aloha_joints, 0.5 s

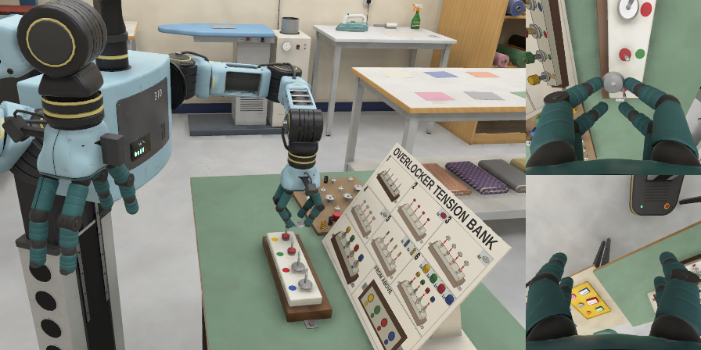R joints 47 128 -19 124 -49 102 106, 260 -398 348, 0 0 -100, 0 100 0, 112, tips 19 -66 131, 19 66 131, -19 66 131, -19 -66 131. L joints 84 40 -88 113 -96 90 -81, 417 110 109, 0 1 -100, -89 -45 -1, 24, tips 18 20 131, 19 -20 131, -19 -15 130, -19 15 130. Torso joints 730. Base. Camera 578 -807 660, -23 87 -44, 96 28 5
[1.460, 0.701, -1.539, 1.970, -1.671, 1.572, -1.409, 0.22, 0.018, 0.020, 0.131, 0.019, -0.020, 0.131, -0.019, -0.015, 0.130, -0.019, 0.015, 0.130, 0.820, 2.239, -0.323, 2.156, -0.857, 1.776, 1.848, 1.00, 0.019, -0.066, 0.131, 0.019, 0.066, 0.131, -0.019, 0.066, 0.131, -0.019, -0.066, 0.131, 0.730, 0.000, 0.000, 0.000]

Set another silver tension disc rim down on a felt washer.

[1.453, 0.602, -1.540, 1.934, -1.679, 1.570, -1.344, 0.08, 0.018, 0.017, 0.130, 0.019, -0.015, 0.130, -0.019, -0.015, 0.130, -0.019, 0.015, 0.130, 0.822, 2.239, -0.325, 2.155, -0.856, 1.776, 1.847, 1.00, 0.019, -0.066, 0.131, 0.019, 0.066, 0.131, -0.019, 0.066, 0.131, -0.019, -0.066, 0.131, 0.730, 0.000, 0.000, 0.000]
